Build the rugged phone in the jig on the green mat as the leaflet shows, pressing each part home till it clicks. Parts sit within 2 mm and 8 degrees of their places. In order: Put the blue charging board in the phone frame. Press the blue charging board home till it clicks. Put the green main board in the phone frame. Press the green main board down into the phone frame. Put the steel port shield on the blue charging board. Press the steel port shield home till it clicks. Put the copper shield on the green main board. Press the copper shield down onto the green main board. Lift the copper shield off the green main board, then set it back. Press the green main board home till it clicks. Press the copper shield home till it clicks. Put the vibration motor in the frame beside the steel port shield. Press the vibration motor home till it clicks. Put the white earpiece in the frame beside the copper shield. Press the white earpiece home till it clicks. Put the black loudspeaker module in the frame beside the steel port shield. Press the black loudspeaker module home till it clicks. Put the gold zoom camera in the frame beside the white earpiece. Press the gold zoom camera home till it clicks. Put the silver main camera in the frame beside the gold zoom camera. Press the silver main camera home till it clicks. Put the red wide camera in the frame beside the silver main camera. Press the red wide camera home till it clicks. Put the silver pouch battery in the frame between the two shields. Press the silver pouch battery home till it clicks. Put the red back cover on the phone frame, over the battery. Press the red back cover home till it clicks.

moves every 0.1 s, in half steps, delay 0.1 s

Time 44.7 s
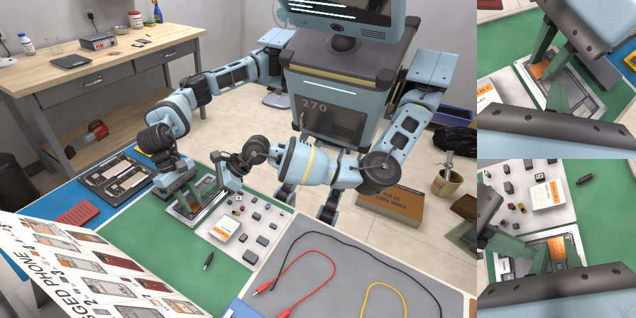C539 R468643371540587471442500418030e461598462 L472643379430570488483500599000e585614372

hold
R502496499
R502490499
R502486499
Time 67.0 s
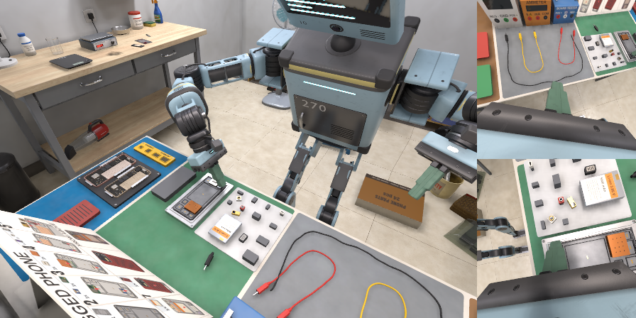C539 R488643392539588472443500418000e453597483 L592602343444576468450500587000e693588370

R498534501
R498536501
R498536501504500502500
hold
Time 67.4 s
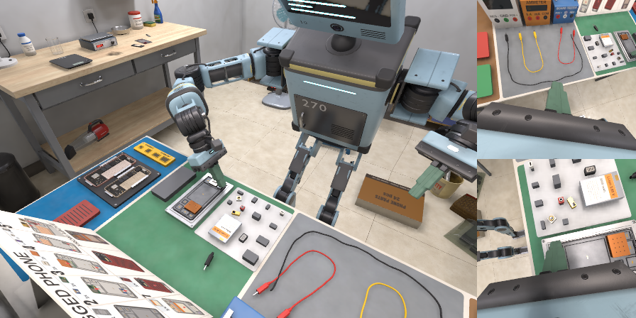C539 R488643392539587471443499418000e453597483 L592602344444576468450500587000e693588370

hold
R498524501
R498510501
R498488501
R500466500
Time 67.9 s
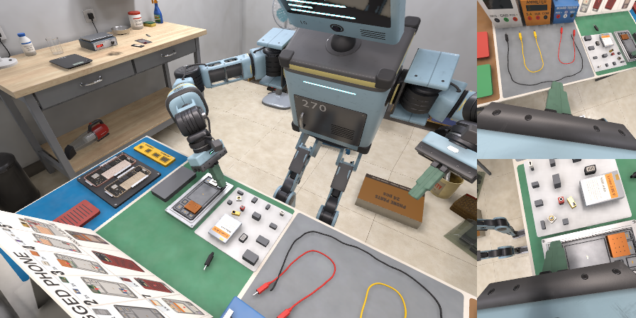C539 R488643392539588473443500418000e453597483 L592602343444577468450500586000e693588370

R511456495500504500500
R519464489500512500500
R520478486500522500500
R520490486499530498521e498486501
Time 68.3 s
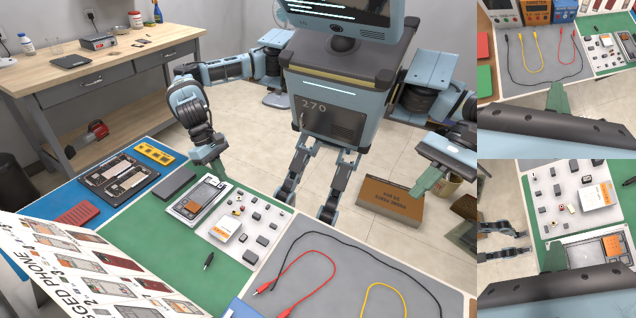C539 R490635390537588471438500422000e453594481 L592602343444577468450500587000e693588370

R524496485497532500500
R529498482497534500500
R532500480499534498500
R530502481500534500500
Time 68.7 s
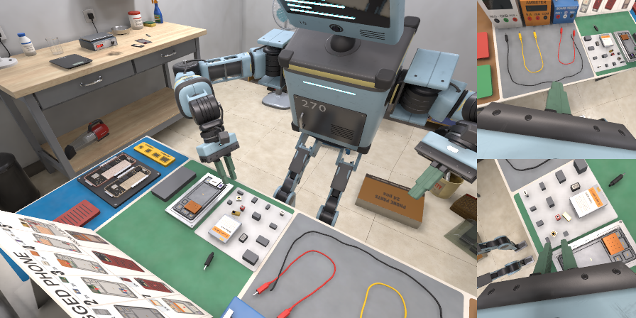C539 R495634387529588462421500439021e453592480 L592602343444577468450500587000e693588370

R529500482500536500500
R530500481497536500500
R530500481497534500500
R530500481500534500500
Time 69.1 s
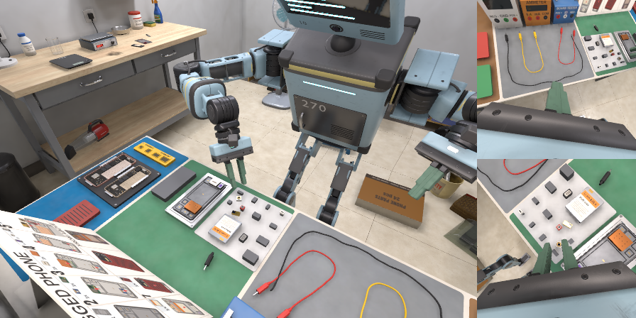C539 R502634383518587455408499461021e455591474 L592602343444577468450500587000e693588370

R529500482500536500500
R530502483500536500500
R530500483499534498500
R530500481499534498500e523492454
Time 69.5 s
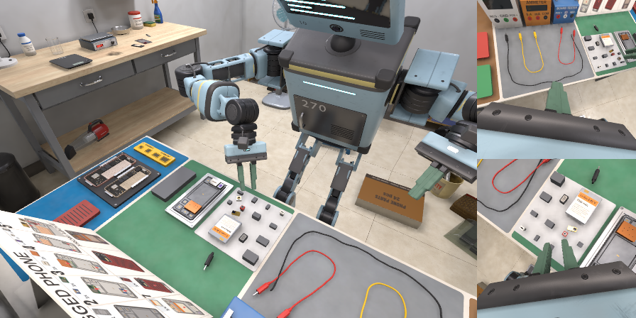C539 R508634379506587451401499487021e458591466 L592602343444577468450500587000e693588370

R532500482500534500500
R530500483500534500500
R530500483498536501500
R530502483498536501500
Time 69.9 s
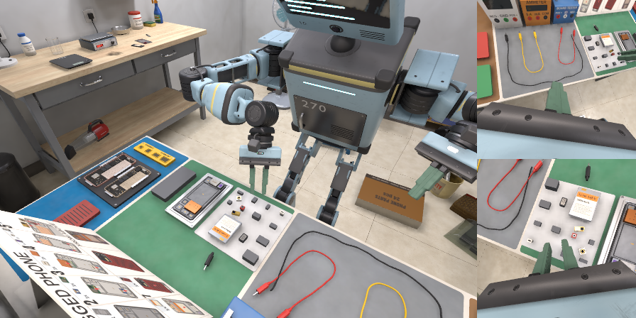C539 R514634375494587451401499512021e465590456 L592602343444577468450500587000e693588370

R530500483499534498500
R527500483499534498500
R524502485500534500500
R522502489498534501500
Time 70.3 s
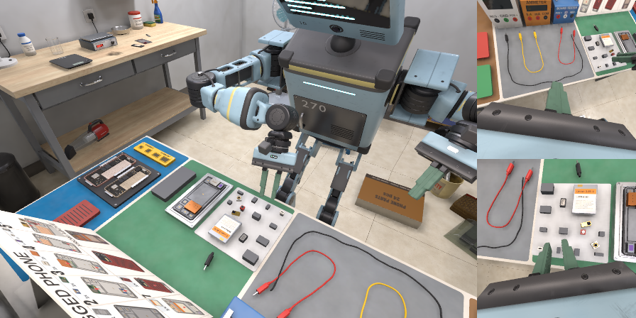C539 R521634371481586453407500537021e473590445 L592602343444577468450500587000e693588370

R517502493498532501500
R514506492500528500500
R521516488500516500500
R530526483500506500500
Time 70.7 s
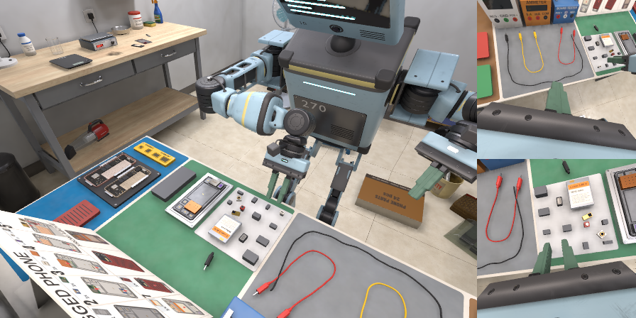C539 R524635369471586458418500557021e480592439 L592602343444577468450500587000e693588370

R527530486
R516526491e513506491
R505516497
hold
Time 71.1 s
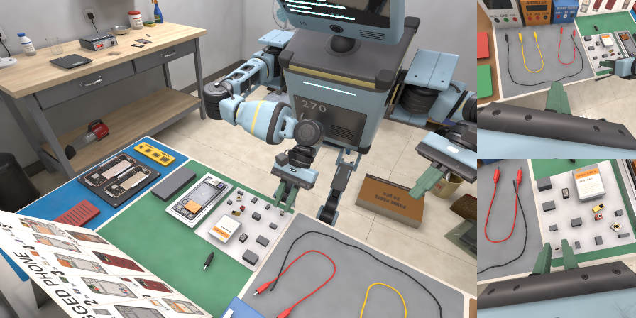C539 R529641367470586459418500558021e484593436 L592602343444577468450500587000e693588370

hold
hold
R500506500
R502514499
R500518500
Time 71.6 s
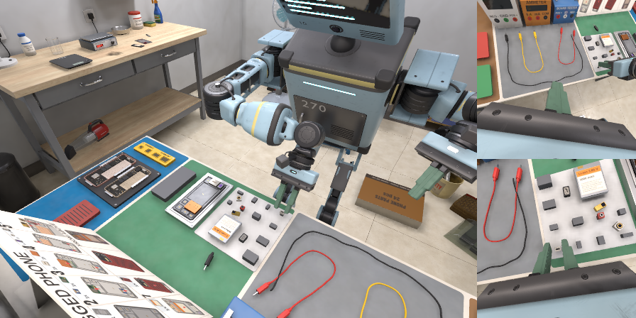C539 R529642367471586459418500558021e484594436 L592602343444577468450500587000e693588370

R500516500
hold
hold
R500500500500500500489
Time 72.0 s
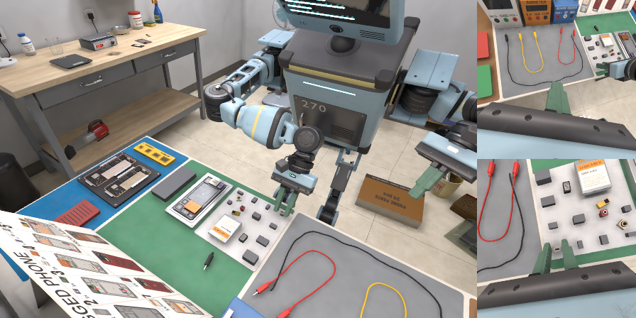C539 R529645367471586459418500558021e484595436 L592602343444577468450500587000e693588370

hold
hold
R500500500500500500497
hold
R500500500500500500497
R500500500500500500497
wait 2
R500488500
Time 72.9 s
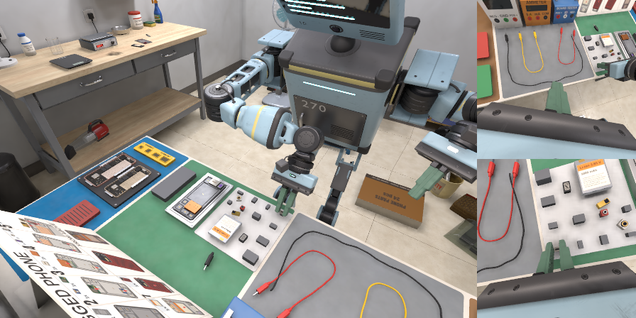C539 R529645367471586459418500558012e484595436 L592602343444577468450500587000e693588370

R500472500
R497458500
R491454501
R471462501
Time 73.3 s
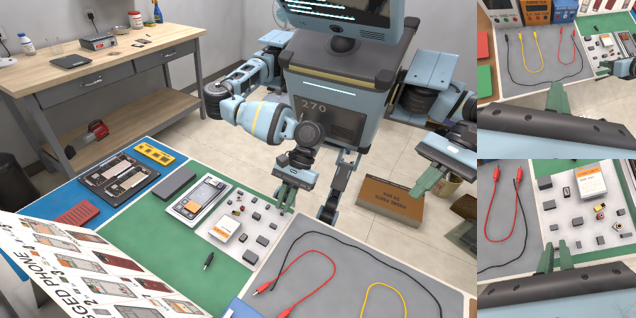C539 R529638367471586459418500558012e483591437 L592602343444577468450500587000e693588370

R447480501
R418492499
R401496499
R392498501
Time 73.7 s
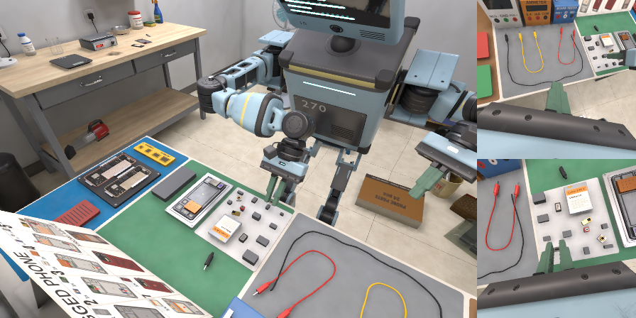C539 R516634367471586459418500558012e474590444 L592602343444577468450500587000e693588370

R391500502
R391500502e455494554
R392500501
R394500502
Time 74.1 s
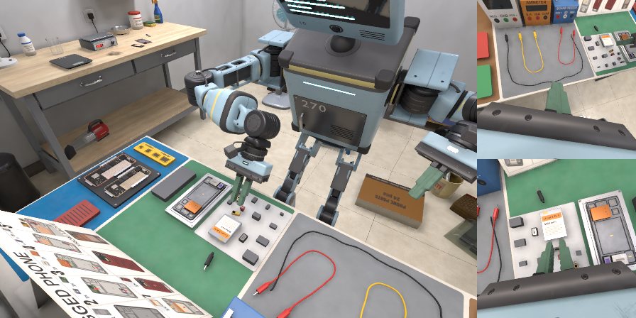C539 R492634367471586459418500557012e465589455 L592602343444577468450500587000e693588370

R400502500
R415510502
R434520500
R458524500
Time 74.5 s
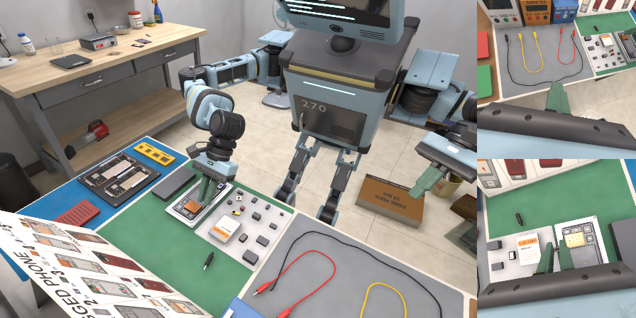C539 R473636367471586459418500557012e460591462 L592602343444577468450500587000e693588370

R477522499
R490514500
R496506501
hold
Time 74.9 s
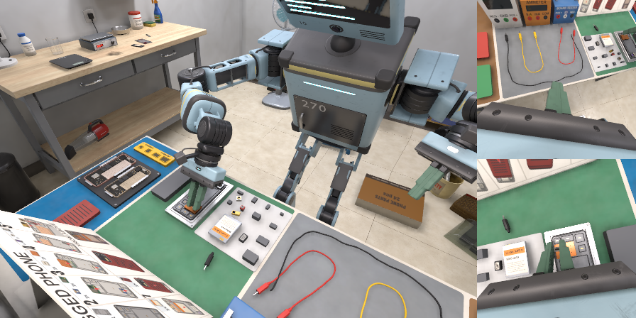C539 R468639367471586459418500557012e460592463 L592602343444577468450500587000e693588370

hold
R494502492
R488504484
R487508482
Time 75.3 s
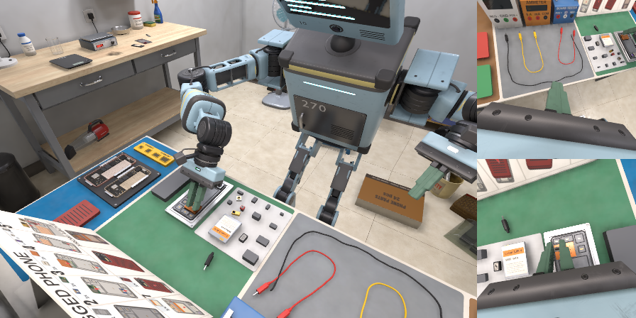C539 R467640366471586459418500558012e461593462 L592602343444577468450500587000e693588370

R491512487
R495514493
R499514498
R500510500
